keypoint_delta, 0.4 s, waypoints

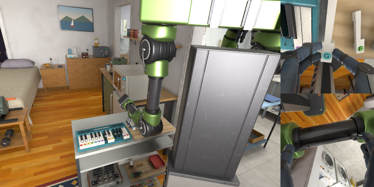R 521 30 824, 0 100 0, 15 0 99, 126, tips 0 -75 146, 12 74 147, -12 74 147. L -11 696 1029, 0 100 1, 91 0 42, 17, tips 0 17 145, 12 -17 146, -12 -17 146. Base. Camera 1641, 2 38 92, 100 -6 0

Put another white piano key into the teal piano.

R499500500 L428499452483500492509499504t500489496i500511496m500510497 B500500500
